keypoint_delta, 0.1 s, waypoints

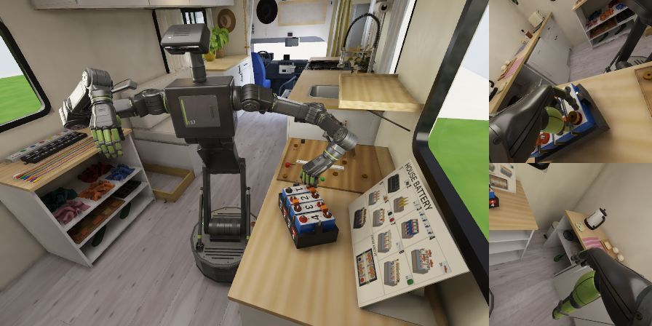R -446 344 658, -1 100 0, 32 0 -95, 96, tips 15 -12 123, 21 106 124, 4 106 125, -13 107 122, -28 104 102. L 231 594 703, 0 100 -1, 99 0 17, 6, tips 0 -32 125, 30 -62 125, 7 -44 73, -10 -41 65, -22 -40 58. Base. Camera 726, -4 56 83, 100 7 0

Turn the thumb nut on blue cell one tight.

R500500501500500500500499500t500500500 L501499501507501499488500496t512507499i487493501m500501499r500500500l500500499 B500500500
